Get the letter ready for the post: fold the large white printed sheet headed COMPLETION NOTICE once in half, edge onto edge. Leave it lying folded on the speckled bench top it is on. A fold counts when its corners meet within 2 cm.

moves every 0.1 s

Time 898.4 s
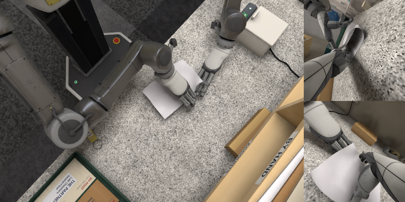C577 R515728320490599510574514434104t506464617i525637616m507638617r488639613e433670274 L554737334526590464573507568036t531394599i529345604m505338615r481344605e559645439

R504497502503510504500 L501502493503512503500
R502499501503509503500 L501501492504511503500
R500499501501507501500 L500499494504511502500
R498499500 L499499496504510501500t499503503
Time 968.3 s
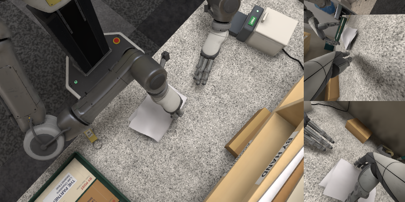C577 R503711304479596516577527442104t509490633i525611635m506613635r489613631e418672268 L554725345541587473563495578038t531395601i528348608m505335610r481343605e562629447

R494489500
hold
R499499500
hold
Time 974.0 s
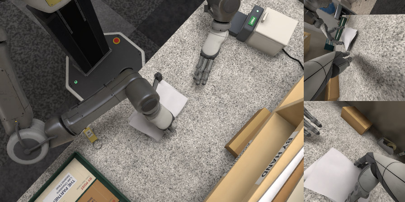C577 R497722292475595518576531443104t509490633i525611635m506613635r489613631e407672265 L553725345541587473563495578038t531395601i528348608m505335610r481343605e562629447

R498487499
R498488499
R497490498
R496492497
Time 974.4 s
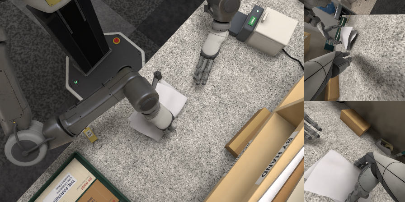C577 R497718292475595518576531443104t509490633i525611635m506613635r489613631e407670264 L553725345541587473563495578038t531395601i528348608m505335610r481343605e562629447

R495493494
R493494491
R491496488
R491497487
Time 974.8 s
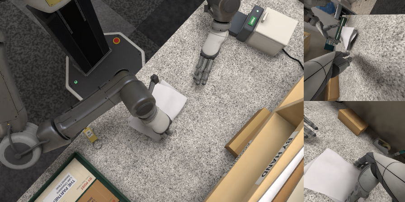C577 R494716287475595518576531443104t509490633i525611635m506613635r489613631e404669262 L553725345541587473563495578038t531395601i528348608m505335610r481343605e562629447

R493498490
R495500495
R497504498
R498507499
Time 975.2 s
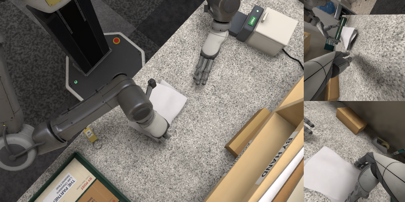C577 R493717285475595518576531443104t509490633i525611635m506613635r489613631e401668261 L553725345541587473563495578038t531395601i528348608m505335610r481343605e562629447

R498509500
R498509500
R499508500
R500506500
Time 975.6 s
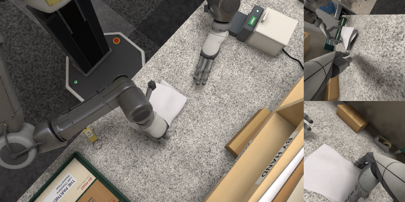C577 R492721285475595518576531443104t509490633i525611635m506613635r489613631e401669262 L553725345541587473563495578038t531395601i528348608m505335610r481343605e562629447

R499505500
R499505500
R499504500
R500503500
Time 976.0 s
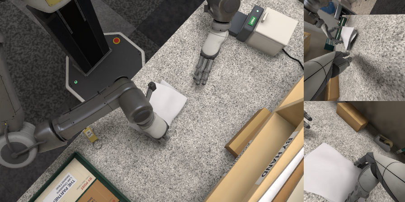C577 R492723285475595518576531443104t509490633i525611635m506613635r489613631e400670263 L553725345541587473563495578038t531395601i528348608m505335610r481343605e562629447

R500503500
R500503500
hold
hold
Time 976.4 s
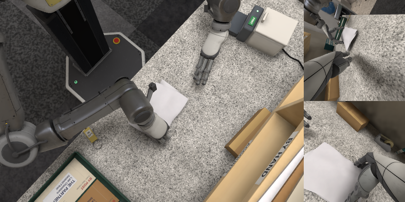C577 R493724285475595518576531443104t509490633i525611635m506613635r489613631e400671263 L553725345541587473563495578038t531395601i528348608m505335610r481343605e562629447

hold
hold
hold
hold
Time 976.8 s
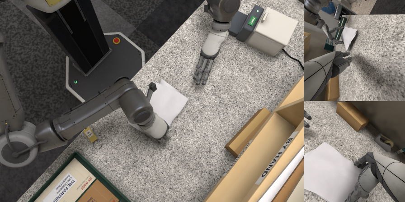C577 R493724285475595518576531443104t509490633i525611635m506613635r489613631e400671263 L553725345541587473563495578038t531395601i528348608m505335610r481343605e562629447

R499500500
R499502500
hold
R499502501
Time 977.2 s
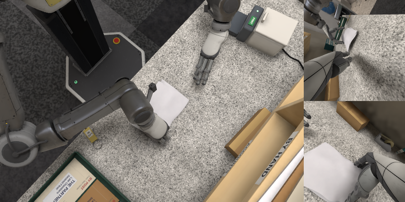C577 R493725285475595518576531443104t509490633i525611635m506613635r489613631e400671263 L553725345541587473563495578038t531395601i528348608m505335610r481343605e562629447

R499502501
R499502500e501498499
R498502500
hold
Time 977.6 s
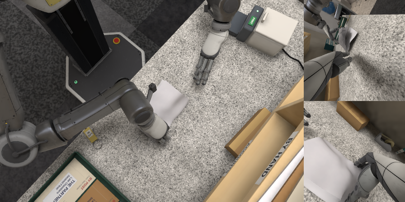C577 R493726284475595518576530443104t509490633i525611635m507613635r489613631e400671263 L553725345541587473563495578038t531395601i528348608m505335610r481343605e562629447

hold
R499501501501500500500
Rm500499500
hold
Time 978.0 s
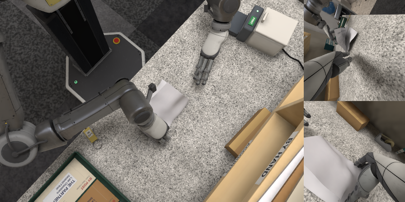C577 R493726284476595518576530443104t509490633i525611635m506613635r489613631e400671263 L553725345541587473563495578038t531395601i528348608m505335610r481343605e562629447

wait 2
R498500501
R498499501
Rm500500501
R499498501
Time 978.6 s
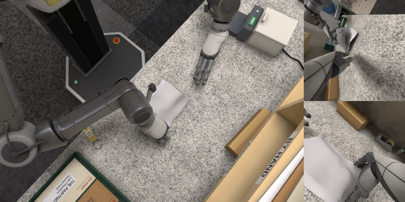C577 R493725285475595518576531443104t509490633i525611635m506613635r489613631e400671263 L553725345541587473563495578038t531395601i528348608m505335610r481343605e562629447

R499497501
R499496501
R499496500
R498496500
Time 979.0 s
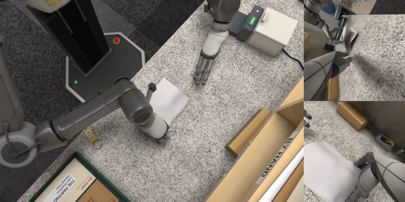C577 R493724285475595518576531443104t509490633i525611635m506613636r489613631e400671263 L553725345541587473563495578038t531395601i528348608m505335610r481343605e562629447

R498496500
R499495501
R499495501
R499495501
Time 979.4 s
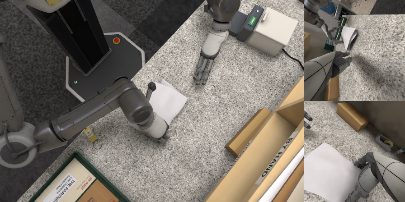C577 R492723285475595518576531443104t509490633i525611635m506613636r489613631e400670262 L553725345541587473563495578038t531395601i528348608m505335610r481343605e562629447

R499495500
R499494500
R498493501
R498493501
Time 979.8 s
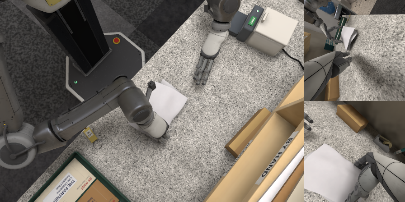C577 R492720285475595518576531443104t509490633i525611635m506613636r489613631e400669262 L553725345541587473563495578038t531395601i528348608m505335610r481343605e562629447

R498493500
R499492500
R499491501
R498491501
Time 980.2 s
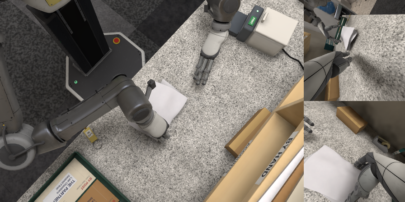C577 R492717285475595518576531443104t509490633i525611635m506613636r489613631e401668261 L553725345541587473563495578038t531395601i528348608m505335610r481343605e562629447

R498491501
R498490501
R498488504499500499500
R497486506498500497500
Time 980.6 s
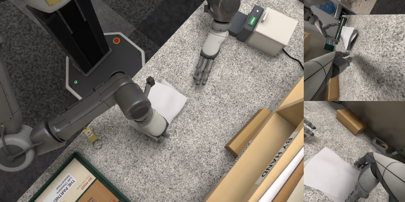C577 R492713286476596517577529443104t509490633i525611635m506613636r489613631e401667260 L553725345541587473563495578038t531395601i528348608m505335610r481343605e562629447

R497484509498500497500
R497484510498500498500
R499490507
hold
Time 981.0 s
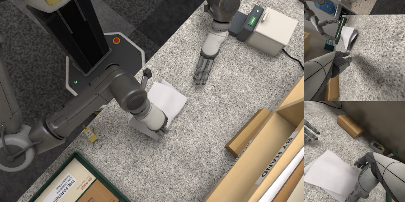C577 R491708289479597515577526442104t509490633i525611635m506613636r489613631e401667260 L553725345541587473563495578038t531395601i528348608m505335610r481343605e562629447

R499499500
hold
R499499500500500499500
hold
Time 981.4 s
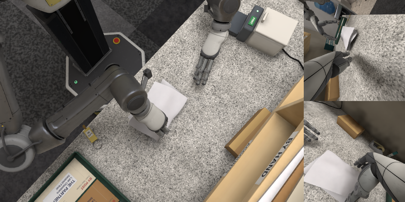C577 R491708289479597515577526442104t509490633i525611635m506613636r489613631e401667260 L553725345541587473563495578038t531395601i528348608m505335610r481343605e562629447

R497500505501500500500
R494502513501500502500
R493504517502500503500e506503503
R494505515502500503500e505502502
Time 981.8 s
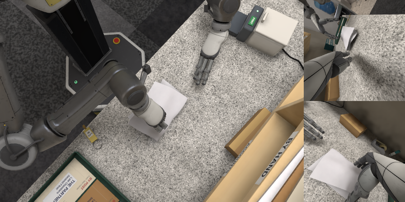C577 R489709294477596517577529443104t509490633i525611635m506613636r489613631e402668261 L553725345541587473563495578038t531395601i528348608m505335610r481343605e562629447

R495507510502500502500
R496508505501500501500
R497509502
R497510502
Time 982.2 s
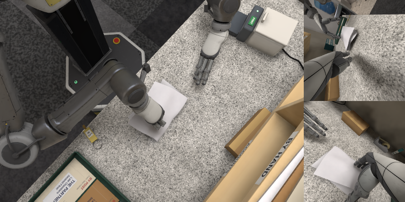C577 R488713296475595518576531443104t509490633i525611635m506613636r489613631e401669262 L553725345541587473563495578038t531395601i528348608m505335610r481343605e562629447

R497512502
R497512501
R498510501
R498509501
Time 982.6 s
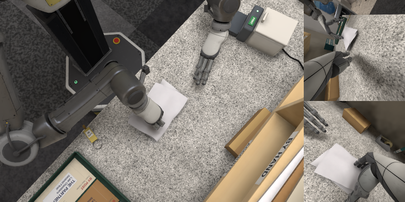C577 R488718296475595519576531443104t509490633i525611635m506613636r489613631e400672264 L553725345541587473563495578038t531395601i528348608m505335610r481343605e562629447

R497508501
R497507501
R498507501
R498506502
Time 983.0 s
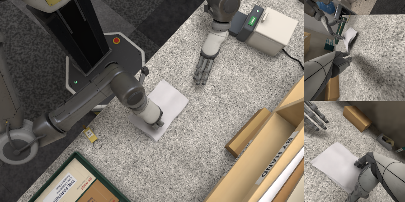C577 R487721297475595519576531443104t509490633i525611635m506613636r489613631e399673265 L553725345541587473563495578038t531395601i528348608m505335610r481343605e562629447

R497506502
R497505501
R498504500
R499504500
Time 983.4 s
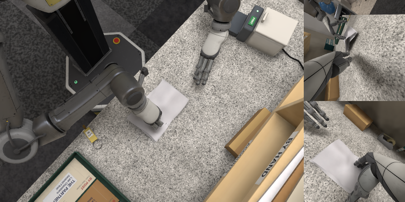C577 R487724297475595518576531443104t509490633i525611635m506612636r489613631e398674265 L553725345541587473563495578038t531395601i528348608m505335610r481343605e562629447

R499504501
R499503501m500500499
R499502500
R499502500
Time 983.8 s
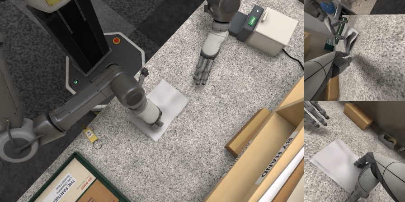C577 R487725297475595518576531443104t509490633i525611635m506612635r489613631e398675266 L553725345541587473563495578038t531395601i528348608m505335610r481343605e562629447

hold
hold
hold
Ri500502499
R499500500
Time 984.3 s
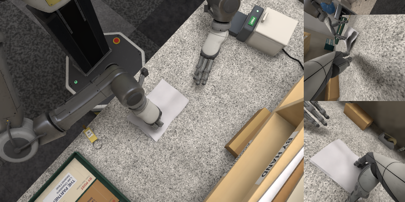C577 R487725297475595518576531443104t509490633i525611635m506612635r489613631e398675266 L553725345541587473563495578038t531395601i528348608m505335610r481343605e562629447

R500500499i500503499
R501500498
R502499498i500505498
R502499498i500501499
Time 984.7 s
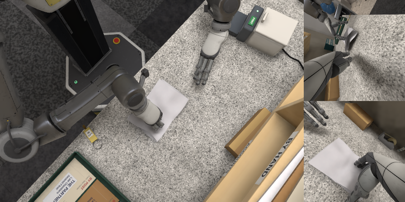C577 R487726297475595518576531443104t509490633i525612635m506612635r489613631e398675266 L553725345541587473563495578038t531395601i528348608m505335610r481343605e562629447

R502500498m500501501
R501500498
R501499499
R501500498i500504499m500502500
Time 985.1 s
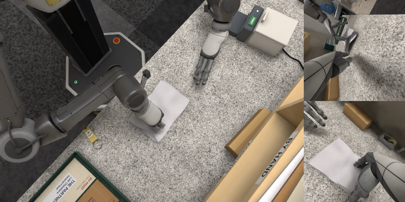C577 R488725296475595518576531443104t509490633i525608636m506611636r489613631e399675266 L553725345541587473563495578038t531395601i528348608m505335610r481343605e562629447

R501500499m500502500
hold
Rm500503499
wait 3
R499499500
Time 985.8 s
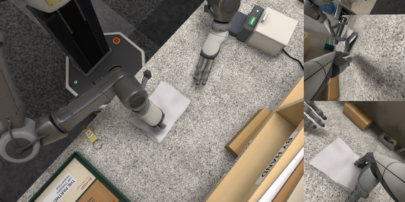C577 R489725295475595518576531443104t509490633i525612635m506613635r489613631e399675266 L553725345541587473563495578038t531395601i528348608m505335610r481343605e562629447

R499498500m501501500
R499496500
R499495501m500499500
R499495501
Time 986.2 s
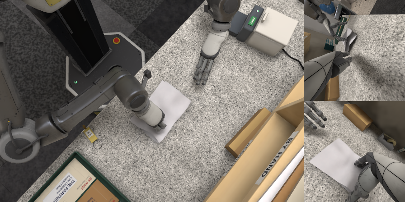C577 R489724295475595519576531443104t509490633i525612635m507614635r489613631e399674266 L553725345541587473563495578038t531395601i528348608m505335610r481343605e562629447

R498494500
R498493500
R499493500
R499493501
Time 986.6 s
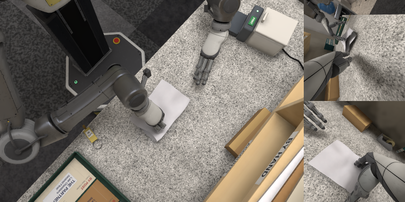C577 R489722295475595518576531443104t509490633i525612635m507613635r489613631e400673265 L553725345541587473563495578038t531395601i528348608m505335610r481343605e562629447

R498492501499500499500
R498490500
R498488500499500499500e501494495
R498486500499500498500e501493495
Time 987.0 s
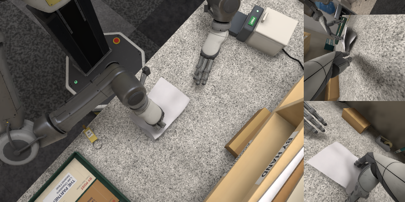C577 R489718295477596517576529443104t509490633i525612635m507613635r489613631e400672264 L553725345541587473563495578038t531395601i528348608m505335610r481343605e562629447

R497486500499500498500e500495496
R497486500499500498500e500495496
R497486500
R497487500498500499500
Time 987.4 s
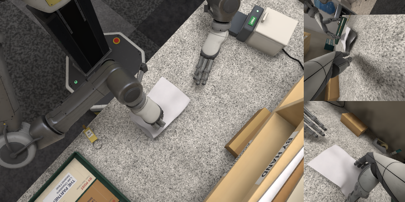C577 R488713295479597516577526442104t509490633i525612635m507613635r489613631e399670262 L553725345541587473563495578038t531395601i528348608m505335610r481343605e562629447

R496488500498499498500
R493489498498493497500
R490490495498486496500
R486491490498482495500
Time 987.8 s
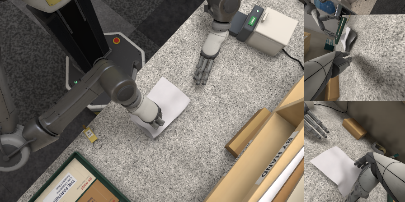C577 R486708294482598511584521449104t509490633i525612635m507613635r489613631e395667260 L554725345541587473563495578038t531395601i528348608m505335610r481343605e562629447

R481491485499481495500
R477491481499481495500
R474492478498482495500
R471493476498482495500
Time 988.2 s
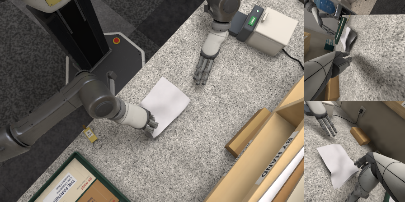C577 R477705286487599504596514474104t509490633i525612635m507613635r489613631e378656255 L553725345541587473563495578038t531395601i528348608m505335610r481343605e562629447

R472493477499483495500
R482495485499489496500
hold
hold
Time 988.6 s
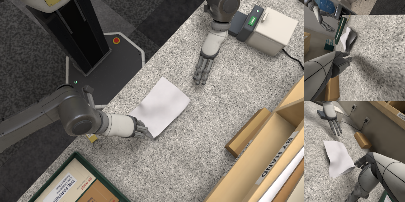C577 R470703279492600500599508490104t509490633i525612635m507613635r489613631e365647253 L553725345541587473563494578038t531395601i528348608m505335610r481343605e562629447

hold
hold
hold
R498499501t500503501i500503499
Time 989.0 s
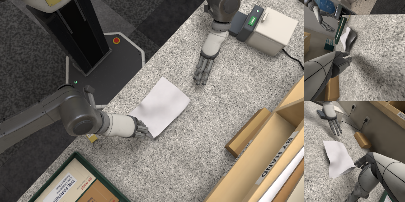C577 R470703279492600501599508490104t509490633i525612635m507613635r489613631e365647253 L553725345541587473563494578038t531395601i528348608m505335610r481343605e562629447

Rt504525505i501513494m500508499r500503500
Rt510564501i503530483m499527494r498516495
Rt517592481i504536475m499537488r496523490
Rt516582467i503529476m498533484r494533480
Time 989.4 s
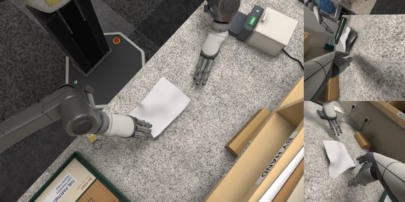C577 R470703279492600501599508490073t519552634i527641619m506641629r487629626e365647253 L553725345541587473563494578038t531395601i528348608m505335610r481343605e562629447

Ri502515485m499524483r494527480
Rt505519484i500505494
Rt502510490i500502497m500506493r499505494
Rt501504495m500503496
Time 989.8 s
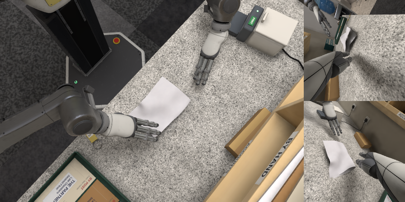C577 R470703279492600501599508490041t530602604i528653607m505664612r481656606e365647253 L553725345541587473563494578038t531395601i528348608m505335610r481343605e562629447

R496500496499497500500t501503497i500501499m500502497r500501499
R490500488496490499500i500501499
R485500482494485499500i500501498
R484501481493484498500i500501498m500503496
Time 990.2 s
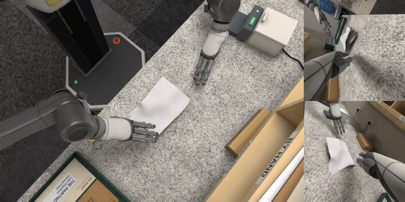C577 R467703274493600495600507502037t530604601i528653608m505663614r481657605e361641253 L553725345541587473563495578038t531395601i528348608m505335610r481343605e562629447

R485502481493484498500i501502497m500503496
R486503482493484498500
R487503483493484498500m500503496
R488504485493484498500i500503496
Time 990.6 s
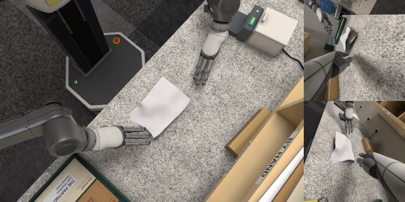C577 R462705266499599483597505525037t530605601i529652609m505663614r481657605e354632253 L553725345541587473563494578038t531395601i528348608m505335610r481343605e562629447

R489504486492484498500
R489505487492484499500
R490506487493484499500
R491507488493484498500
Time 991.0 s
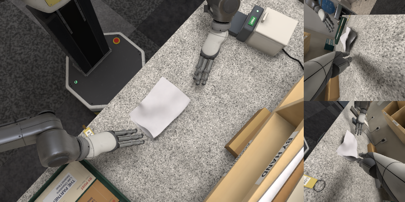C577 R458707259506596473588507547036t530605601i528652609m505663614r481657605e352625252 L553725345541587473563494578038t531395601i528348608m505335610r481343605e562629447

R492507490493484498500
R492507490493484499500
R493507491493484499500
R495508493493484498500
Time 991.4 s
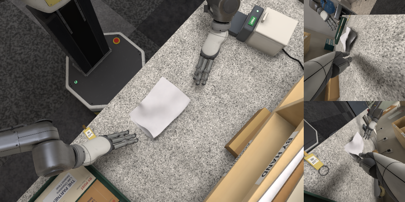C577 R455710255516593466575511565036t530605601i528652609m505663614r481657605e352620252 L553725345541587473563494578038t531395601i528348608m505335610r481343605e562629447

R496510494494486498500
R496512494497490499500
R497515494499492500500
R498519495500493501500
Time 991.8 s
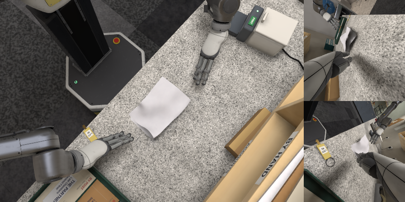C577 R454716251524591465563513577036t530605601i528652609m505663614r481657605e354619251 L553725345541587473563494578038t531395601i528348608m505335610r481343605e562629447

R499522496500493501500e516506494
R500524496500493500500e517508494
R500519498500495500500e515507495
R499509500
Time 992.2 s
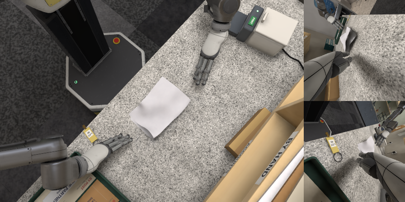C577 R454726250527591468556513582036t530605601i528652609m505663614r481657605e360621249 L553725345541587473563494578038t531395601i528348608m505335610r481343605e562629447

R499501501
hold
hold
hold
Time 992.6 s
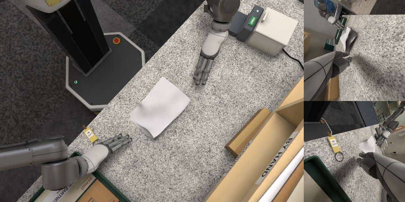C577 R454726249527591468555513582036t530605601i528652609m505663614r481657605e360621249 L553725345541587473563494578038t531395601i528348608m505335610r481343605e562629447

hold
R501499502
hold
hold
hold
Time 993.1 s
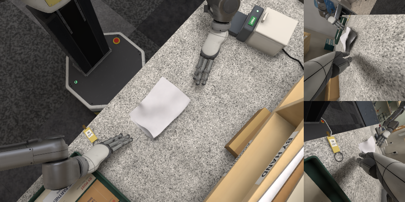C577 R454726250527591468555513582036t530605601i528652609m505663614r481657605e360622249 L553725345541587473563494578038t531395601i528348608m505335610r481343605e562629447

R509499493
R518499486
R523499482
R523499482
